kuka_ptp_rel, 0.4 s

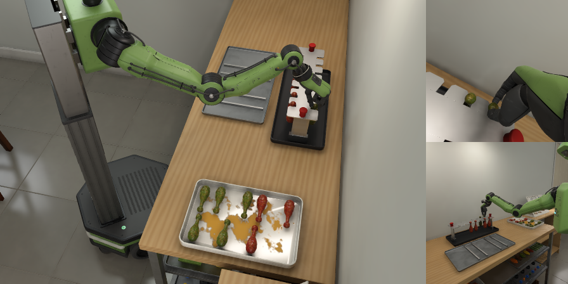R joints 56 27 60 -83 25, 678 -466 151, 2 -2 -100, 73 -68 2, 5, tips 17 32 124, 17 59 126, 6 45 62, -10 43 56. Torso joints 699. Base. Camera -94 -1353 1200, 26 62 -74, 92 -40 -1

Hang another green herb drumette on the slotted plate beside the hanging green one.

PTP_REL {A1 -0.13, A2 -0.02, A3 0.16, A4 -0.05, A5 0.06}
GRIP(11.0)
SET_thumb({thumb_x -2.1, thumb_y -19.3, thumb_z 4.8})
SET_index({index_x -2.7, index_y 18.1, index_z 5.6})
